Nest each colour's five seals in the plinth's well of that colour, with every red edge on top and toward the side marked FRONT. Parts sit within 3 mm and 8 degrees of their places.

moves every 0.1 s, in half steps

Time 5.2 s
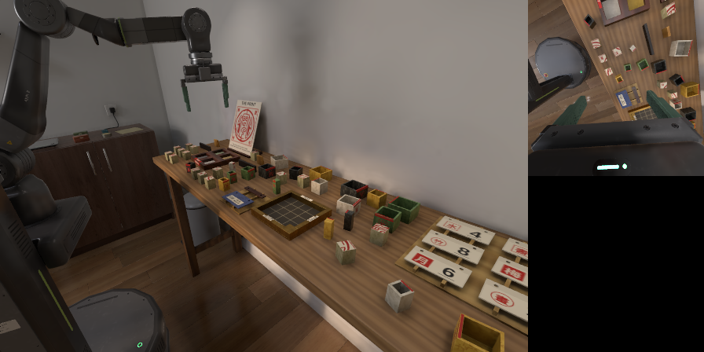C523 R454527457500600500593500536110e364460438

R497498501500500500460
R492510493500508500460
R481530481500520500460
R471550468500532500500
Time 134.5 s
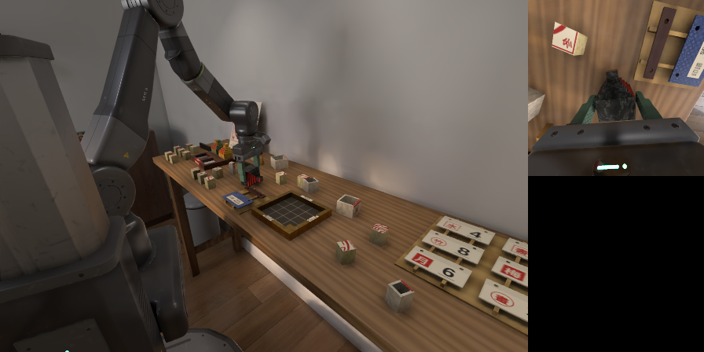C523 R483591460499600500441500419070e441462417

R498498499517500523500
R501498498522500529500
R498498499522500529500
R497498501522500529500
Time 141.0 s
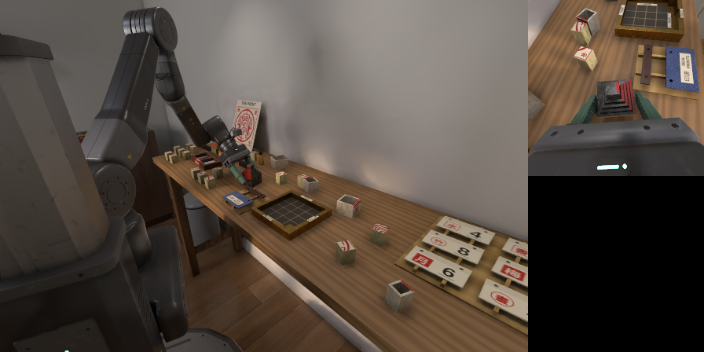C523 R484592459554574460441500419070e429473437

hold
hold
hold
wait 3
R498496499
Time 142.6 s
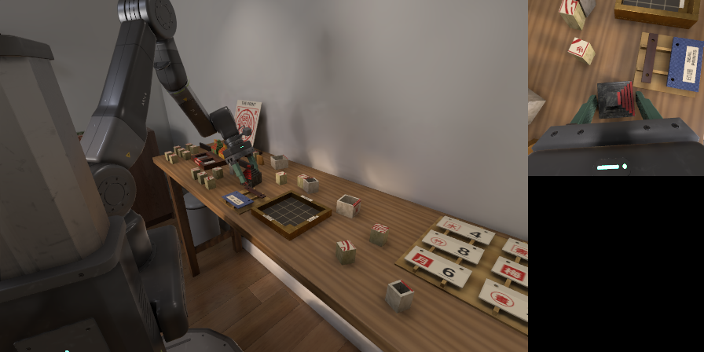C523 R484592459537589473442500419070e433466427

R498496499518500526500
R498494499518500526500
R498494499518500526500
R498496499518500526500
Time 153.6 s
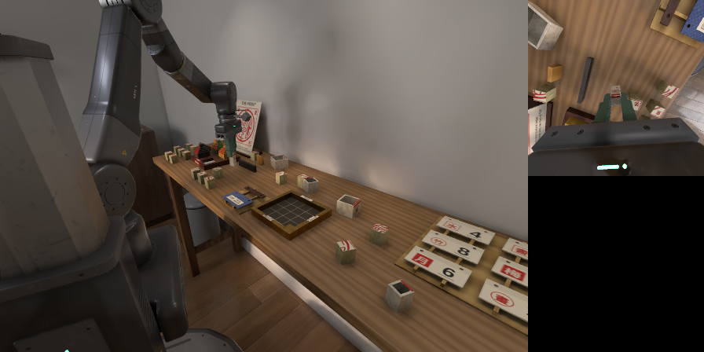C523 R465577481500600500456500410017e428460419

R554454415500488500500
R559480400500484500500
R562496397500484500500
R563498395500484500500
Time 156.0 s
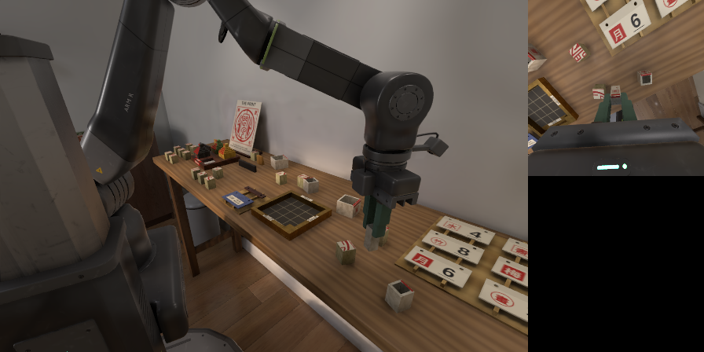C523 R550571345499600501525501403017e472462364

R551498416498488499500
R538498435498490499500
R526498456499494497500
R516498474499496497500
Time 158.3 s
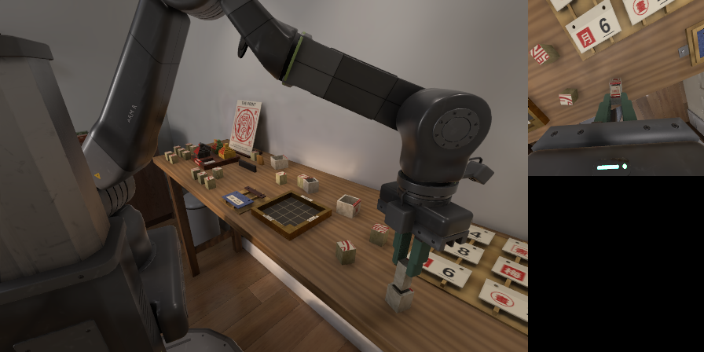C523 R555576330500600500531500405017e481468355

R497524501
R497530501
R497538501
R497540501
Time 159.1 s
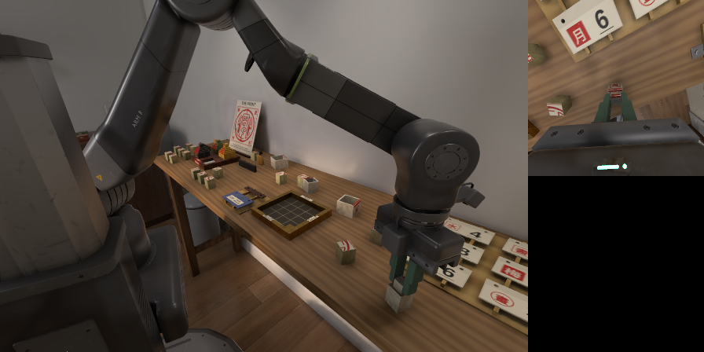C523 R555586330501600500531500405018e485472355

hold
R496508501
R496500501499500502520
R496496501
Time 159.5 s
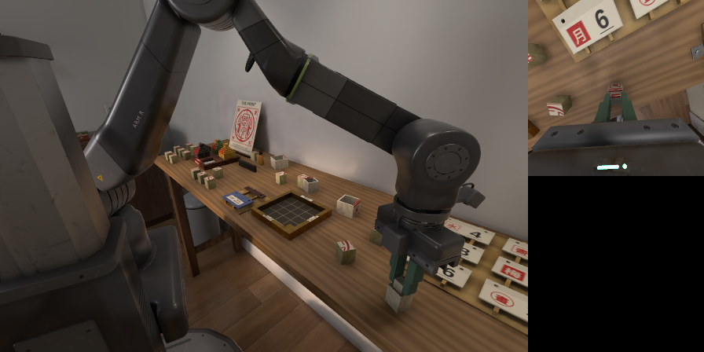C523 R555586330500600500531500405017e485472355

hold
hold
R497500501
R499510502
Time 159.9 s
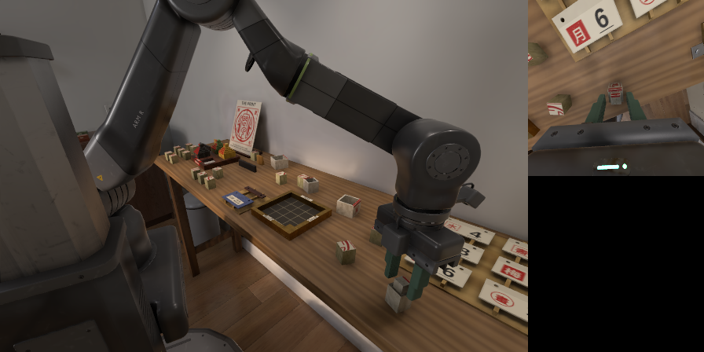C523 R555586330500600500531500405037e485472355

R499518502
R497512501
R497502501
hold
R497498501501500498463
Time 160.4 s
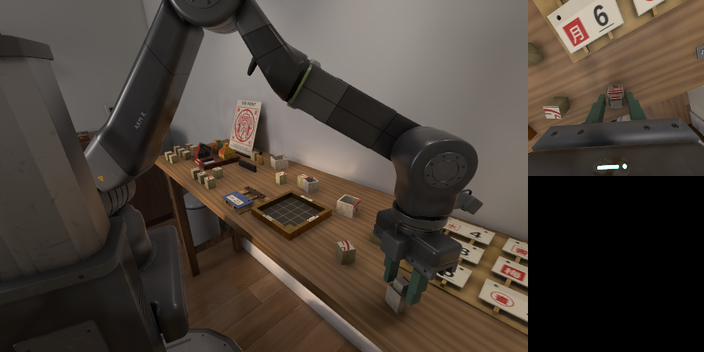C523 R555588330500600500531500405037e486473355

hold
hold
hold
hold
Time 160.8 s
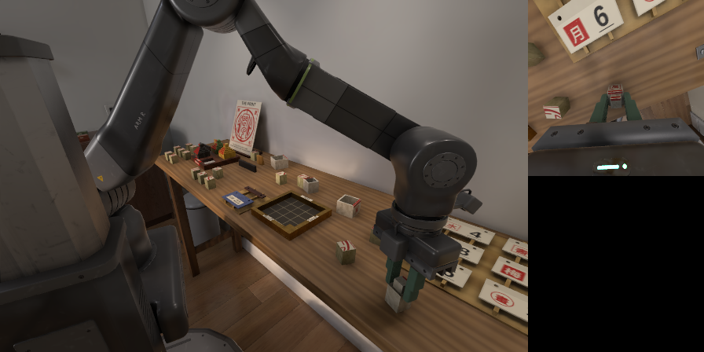C523 R555588330500600500531500405028e486473355

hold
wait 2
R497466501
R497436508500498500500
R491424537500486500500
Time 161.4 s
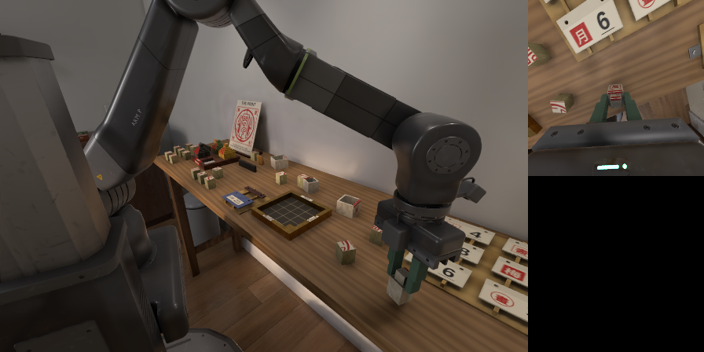C523 R555582330500600500532500405028e482470355

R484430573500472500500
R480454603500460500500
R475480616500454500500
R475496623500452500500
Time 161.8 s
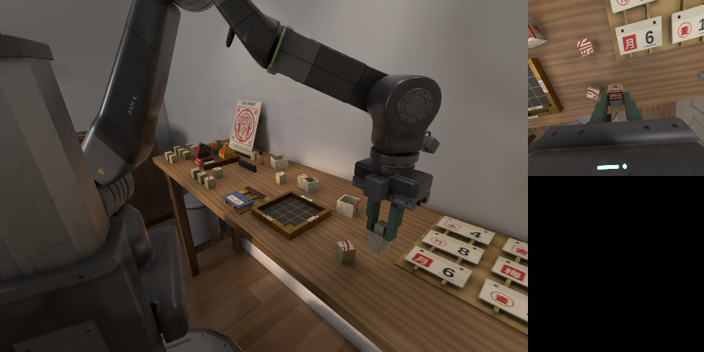C523 R551572351500600500557500418028e474463365

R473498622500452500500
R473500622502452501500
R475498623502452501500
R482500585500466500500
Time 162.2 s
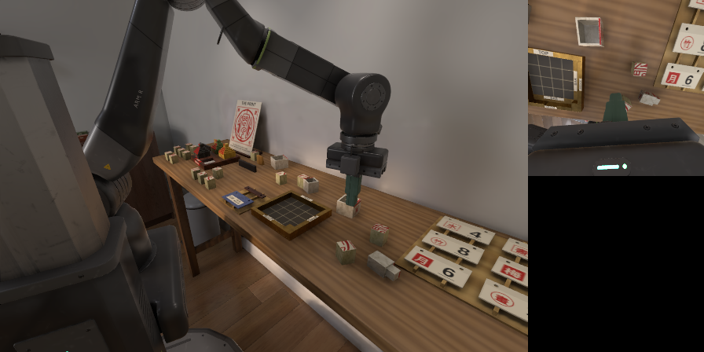C523 R546572377500600500583500444000e469461377

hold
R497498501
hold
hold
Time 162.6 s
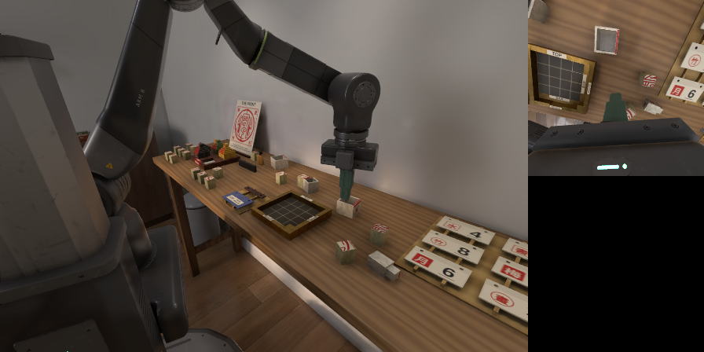C523 R546572381500600500586500449000e469461379

R504502489508486496538
R511508474517472493500
R517512459525462490500
R519514452529454489500
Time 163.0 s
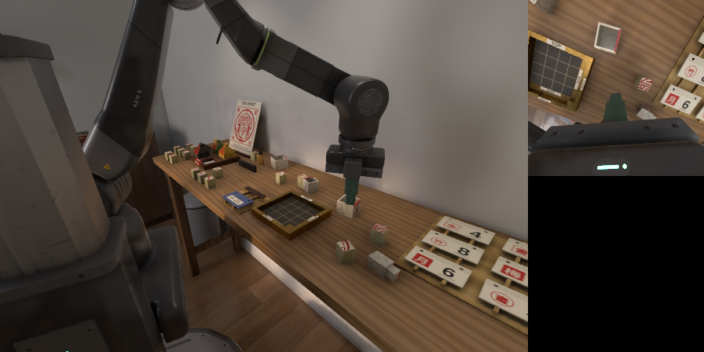C523 R548573376503599511594501465003e470461373

R520512450533448491500
R520512450536448494500
R516512448535448498500
R514512450533448501500
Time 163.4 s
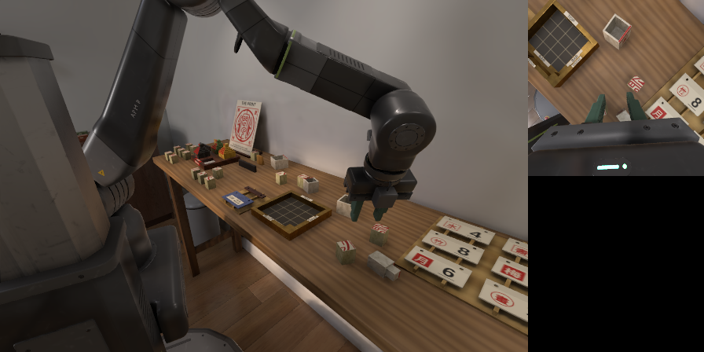C523 R553576365498593537600501503038e480467361

R512512449534448506500
R512512449533450508500
R509508457529456508500
R504506465523466508500
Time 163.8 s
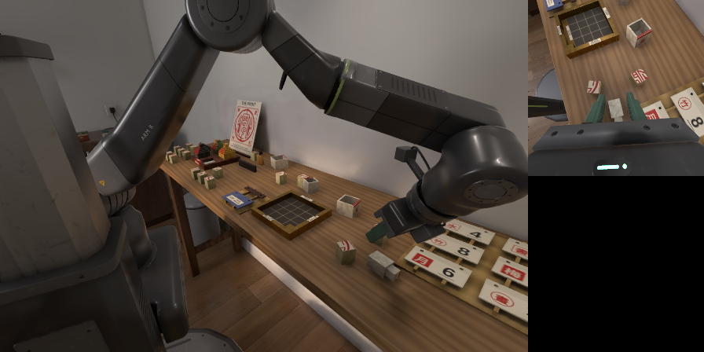C523 R555579355479582553593501536038e494482350

R500504477514478507500
R499502485507486505500
R498500495504492501500
R498498499
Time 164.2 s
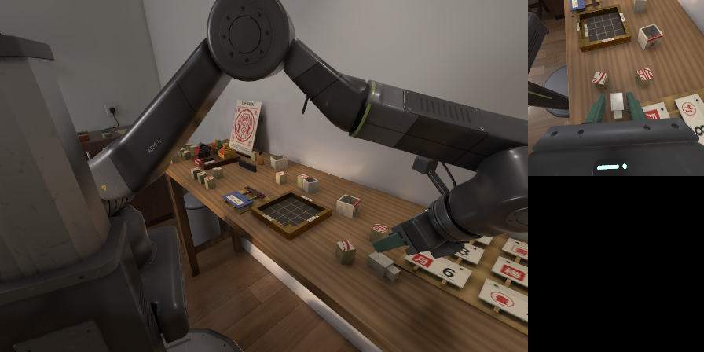C523 R556580350467575557586500551038e499490346

hold
hold
hold
R497526503
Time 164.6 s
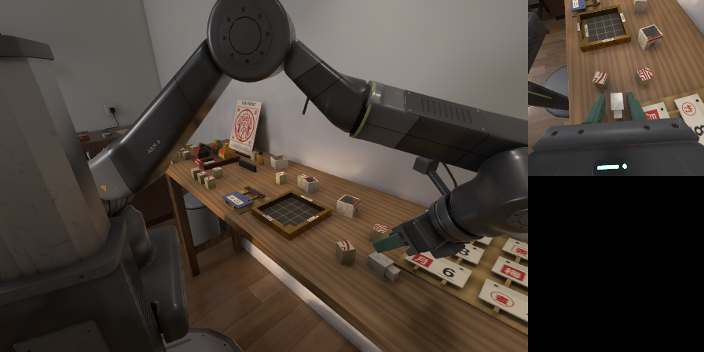C523 R556580350467575557586500551038e499490346

R497552503
R499552504
R497538501
R496532501
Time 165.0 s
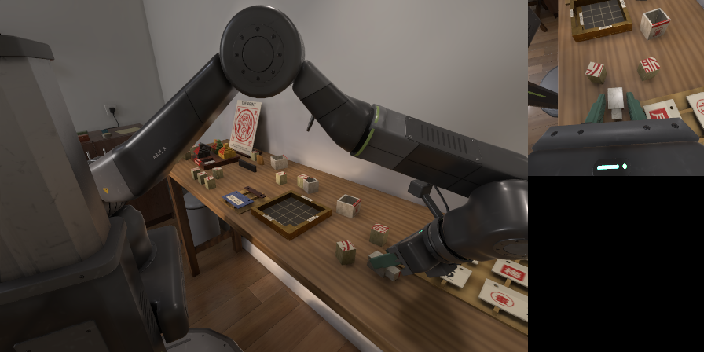C523 R556591350467575557586500551038e502495346

R497530501
R497518501
hold
R498498499
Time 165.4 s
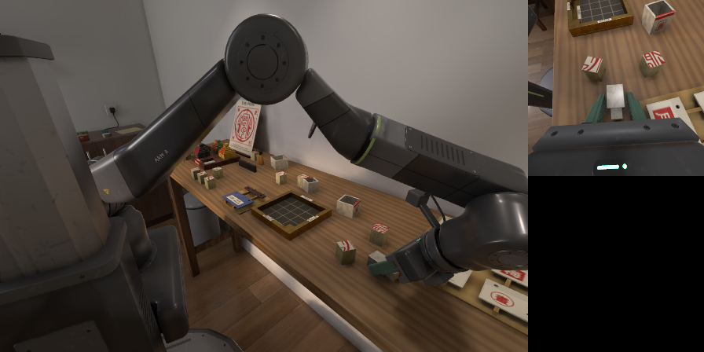C523 R556594350467575557586500551038e503497346

R498498499500500500462
hold
hold
hold
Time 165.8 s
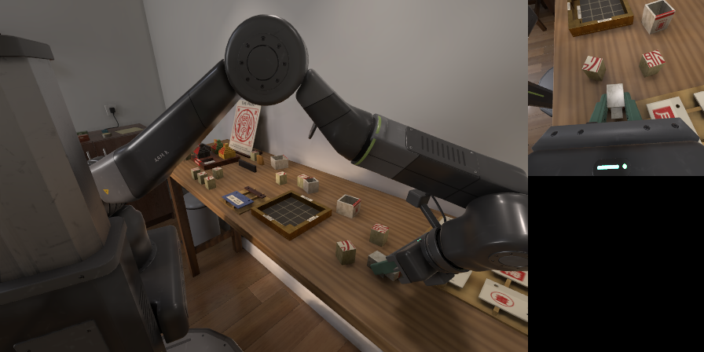C523 R556594350467575557586500551028e503497345

hold
hold
R497466501
R499434504496500499500
R495418515481506489500
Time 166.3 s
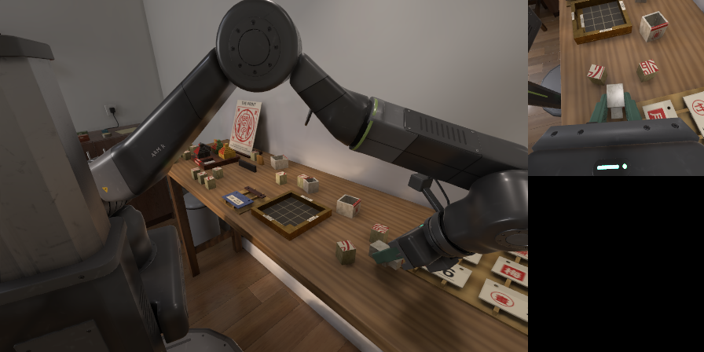C523 R556587350467576556586500551028e501493346

R488424528464514481500
R483444534452518474500
R485470535444520473500
R485486535439520476500
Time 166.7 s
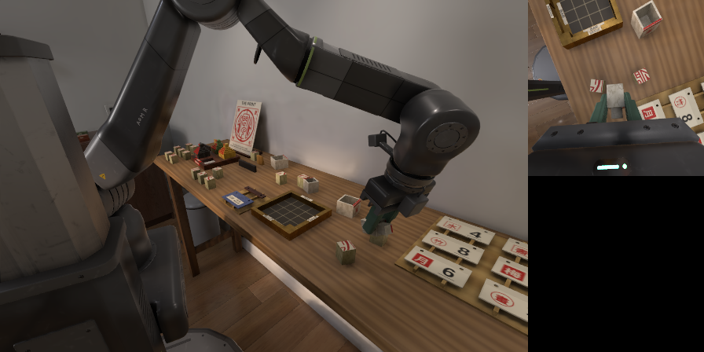C523 R554576357487595530592500539028e484471360

R483492534438522478500
R481494536437522480500
R479496535438520482500
R479500535437520486500
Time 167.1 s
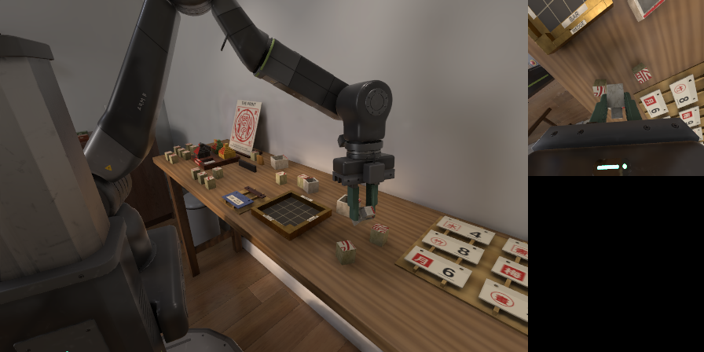C523 R549575365504598478598501522028e473463376

R477504534436522488500
R476508536436522490500
R475508535438520490500
R478506531445518493500
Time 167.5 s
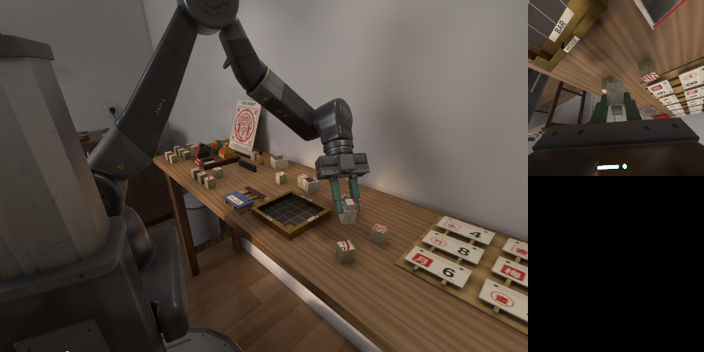C523 R544576373504576436600500506028e476469392

R481504523456514497500
R490502511477508500500
hold
hold
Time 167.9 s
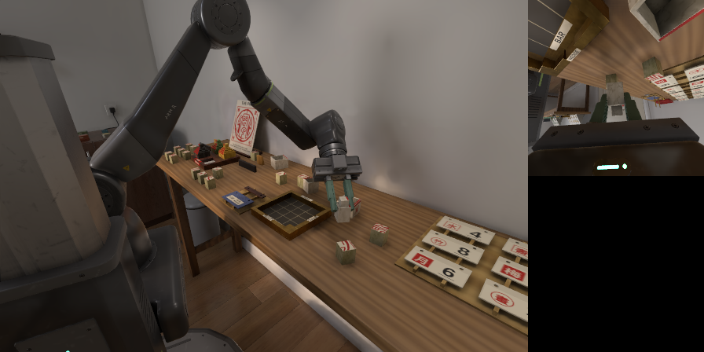C523 R543577375500566425600500501027e480475400

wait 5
R498500499
hold
hold
R498498499
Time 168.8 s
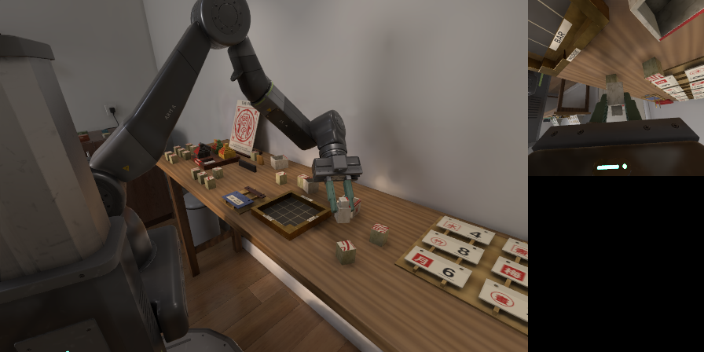C523 R543577375500566425600500501027e480475400

R498512499498500499500
R496536499
R496554501496500499500
R497558501496500499500
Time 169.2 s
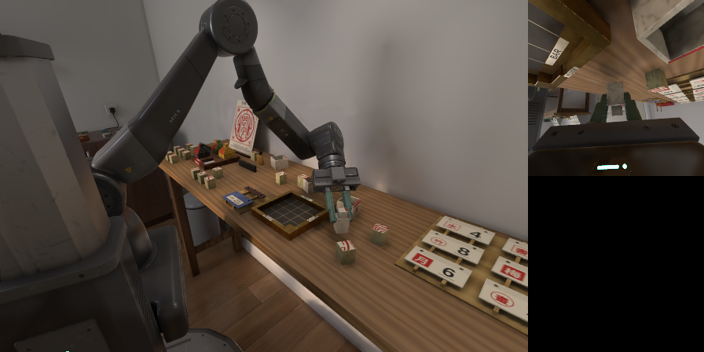C523 R543586375501564423600500501027e483479402

R498548499
R498530499
R498514499500500500500
hold
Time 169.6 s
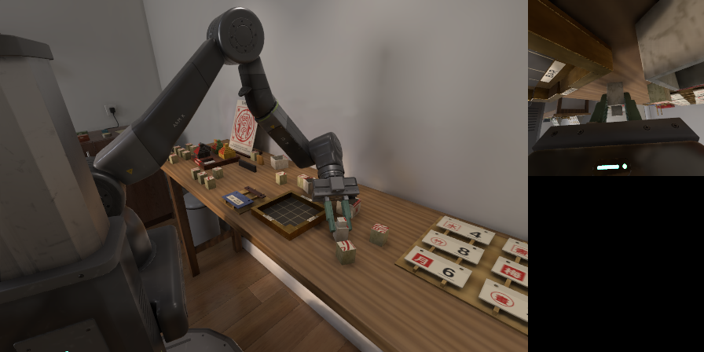C523 R543591375501564423600500501028e486484403

R497510501502500501513
hold
hold
R498504499500500500500
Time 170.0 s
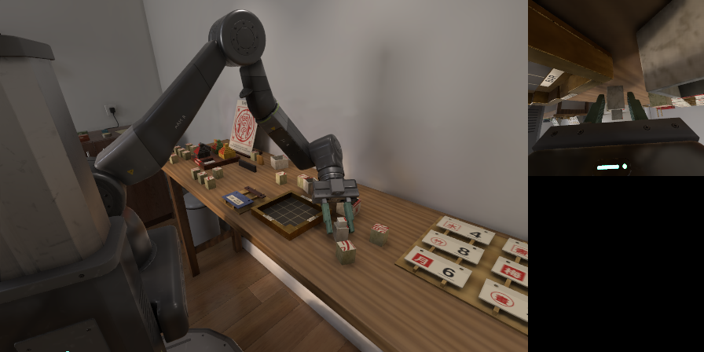C523 R543593375500564423600500501041e487485404

hold
hold
hold
hold
R498470499
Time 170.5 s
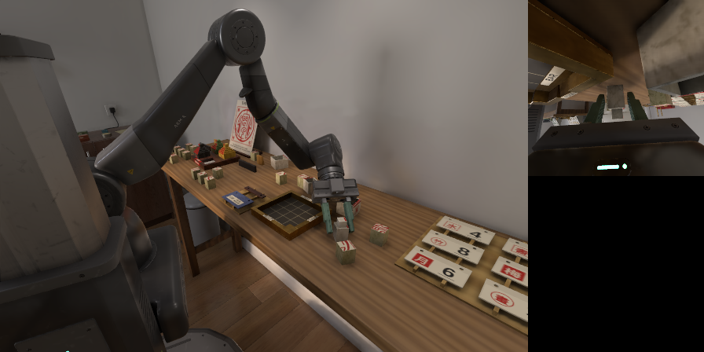C523 R543592375501564423600500501041e486484404

R498438499502502501500
R496424501506510500500
R494430500511520500500
R492458499520538497500
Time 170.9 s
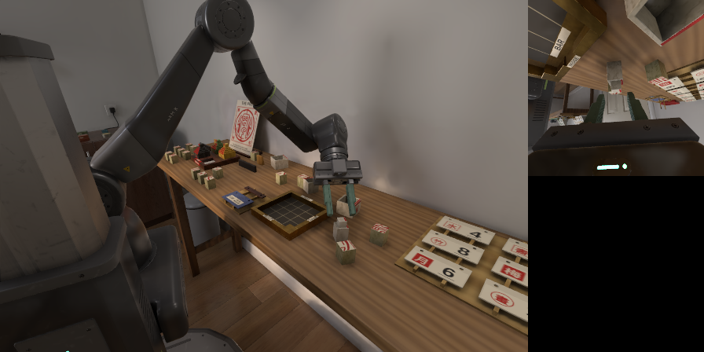C523 R542578375495567426600500493041e481476399

R491486501527552495497
R492502504529556491500
R492504504530556487500
R494504504529556485500
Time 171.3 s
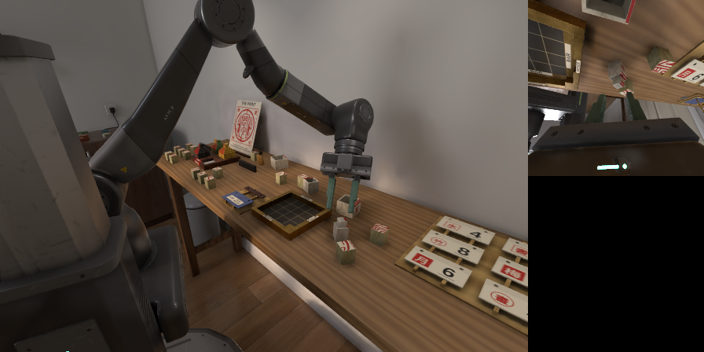C523 R541577376476580445591500459037e482475392

R496502505528556482500
R498504506525556479500
R499502504521556478500
R501502503520556475500
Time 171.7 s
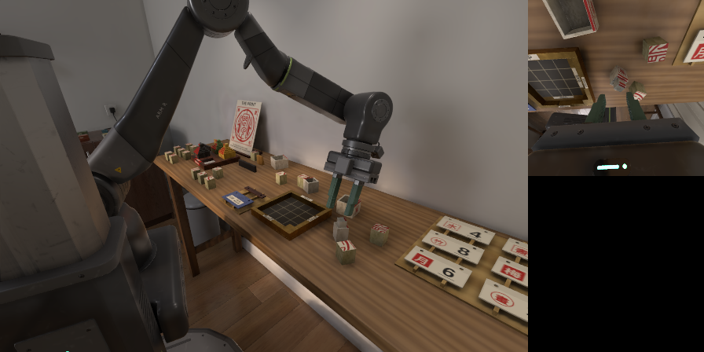C523 R541578376471592474566500425038e481471384

R504500501516556472500
R504500501513556471500
R504500501511554470500
R503500499507546475500
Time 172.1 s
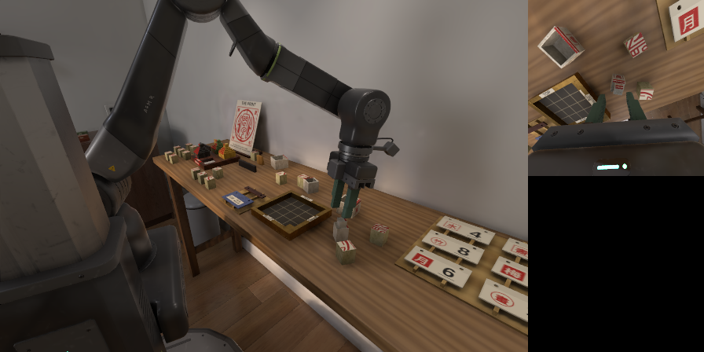C523 R542578377488599497523500403038e474464378

R503498497503536480500
R503500499501526485500
R500500500501516490500
hold
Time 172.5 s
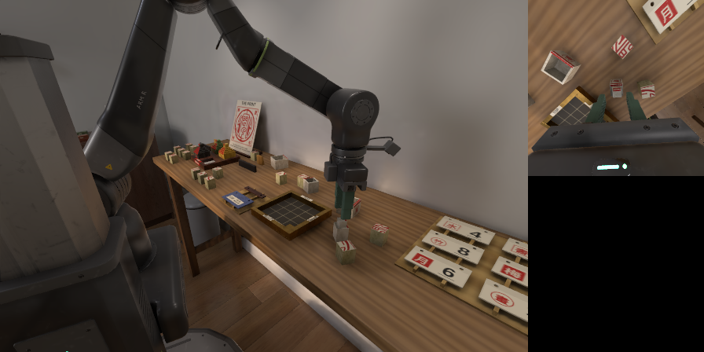C523 R543579376499600500502500400038e471462377

hold
R497498501500500500500
hold
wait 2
R498512499
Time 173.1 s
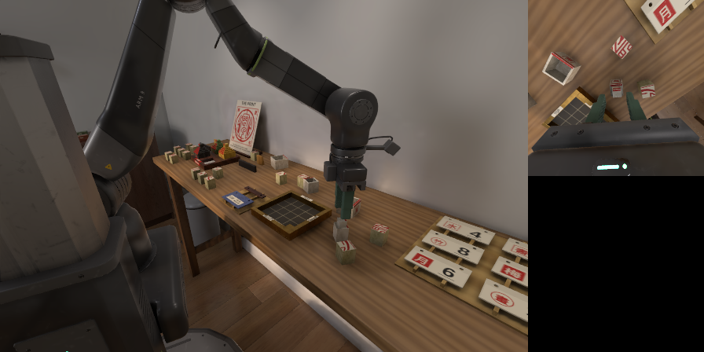C523 R543579376500600500502500400038e470461377

R496528499500502500500
R496542499
R498546499
R498532499
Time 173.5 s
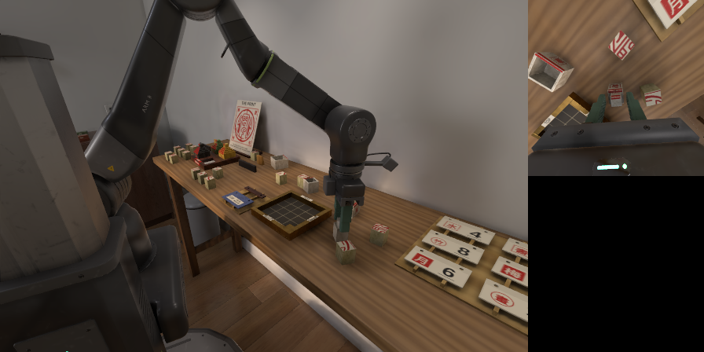C523 R543587376499600500501500400038e475465377

R497510501
hold
R497498501498500499463
hold
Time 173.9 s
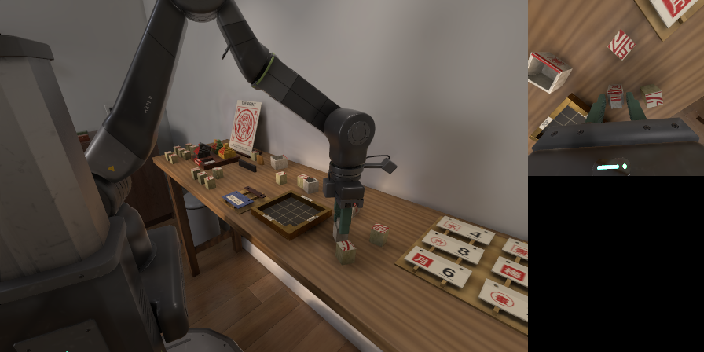C523 R543588376500600500501500400038e476465378

R499498502500500500500
hold
hold
hold
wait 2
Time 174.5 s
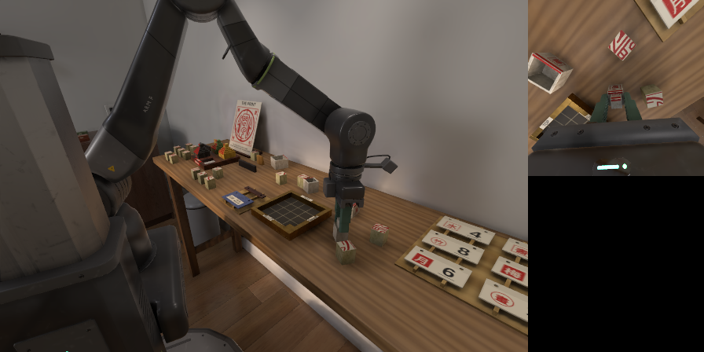C523 R543588376500600500501500400028e476465378

R497468501
R496438505500496500500
R493424525500480500500
R492430552500460500500
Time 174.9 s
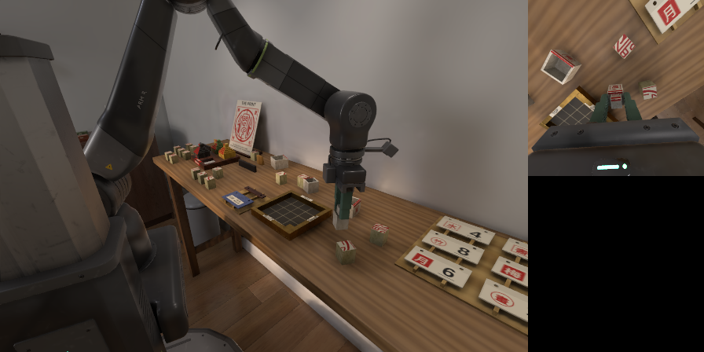C523 R542578378500600500507500400028e470461378

R490454571500446500500
R488480581500438500500
R487496583500434500500
R486500582500434500500
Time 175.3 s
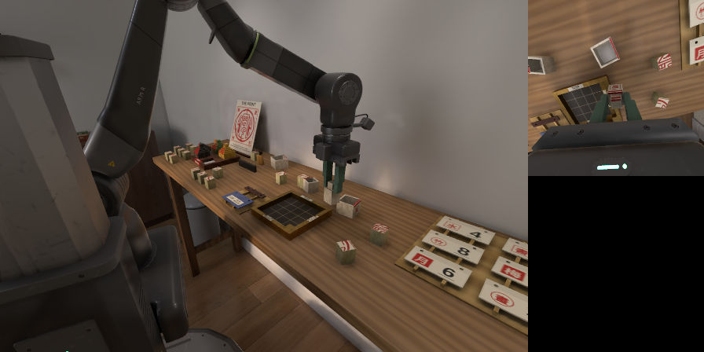C523 R540572395500600499550500414028e465460384

R486498582502436501500
R487498583502436501500
R487498583501434498500
R486498582501434498500
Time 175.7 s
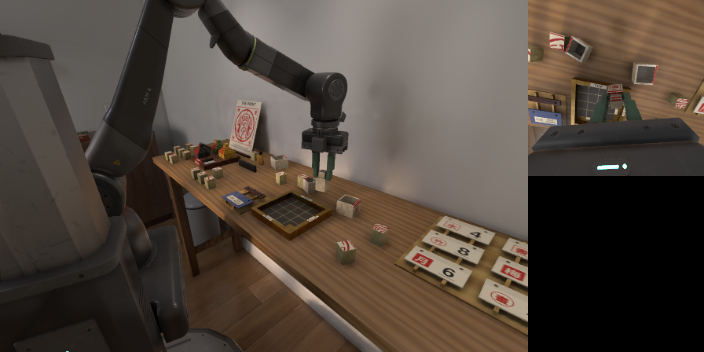C523 R538572410499600500582500443028e464461392

R486498582500436500500
R487500583500436500500
R487500583502434501500
R487498578502436501500
